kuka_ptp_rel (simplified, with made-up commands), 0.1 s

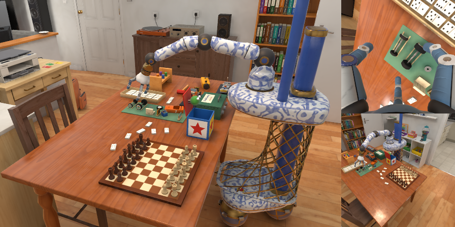R joints -4 72 19 45 -30 42 -155, 792 120 106, 42 1 -91, -91 1 -42, 119, tips 0 -68 147, 58 34 146, -58 33 147. Torso joints 557. Base. Camera 59 1514 760, 30 -84 -46, -94 -34 0

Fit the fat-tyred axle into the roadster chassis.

PTP_REL {A1 -0.03, A2 0.20, A3 -0.03, A4 -0.11, A5 -0.02, A6 -0.08, A7 0.01}
GRIP(118.7)
